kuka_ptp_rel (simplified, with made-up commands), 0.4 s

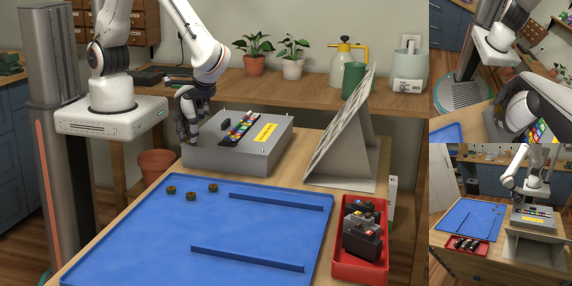R joints 28 24 107 -20 102 164, 407 -158 94, -1 0 -100, -66 75 1, 18, tips 16 46 176, 35 83 177, 9 87 178, -14 59 81, -32 59 73. Torso joints 578. Base. Camera 950 -1407 599, -32 87 -36, 94 34 -2

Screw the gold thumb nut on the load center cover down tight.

PTP_REL {A1 -0.09, A2 -1.60, A3 -0.43, A4 -1.37, A5 2.73, A6 -0.84}
GRIP(39.6)
SET_thumb({thumb_x 3.4, thumb_y -11.1, thumb_z 0.3})
SET_index({index_x -0.1, index_y 15.0, index_z 0.1})
SET_middle({middle_x 0.0, middle_y 10.1, middle_z 0.2})
SET_ring({ring_x 0.2, ring_y -1.1, ring_z 5.6})
SET_little({little_x 0.6, little_y -1.4, little_z 5.0})
